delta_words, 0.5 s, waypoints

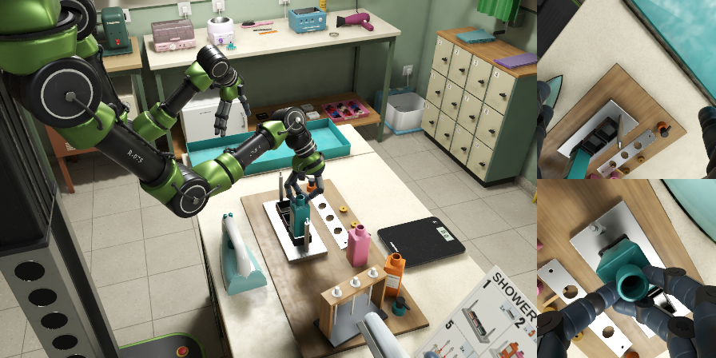R 71 817 1014, -14 99 -9, -97 -11 22, 3, tips 0 -12 143, 12 21 147, -12 -6 140. L -132 711 1283, 0 100 0, 56 0 83, 126, tips 0 75 145, 12 -74 147, -12 -74 147. Base. Camera 1006, -2 59 81, 100 3 0

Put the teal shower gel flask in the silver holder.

R right 1 down 15 close 3t500521489i500465483m500493496 L right 0 B500500500
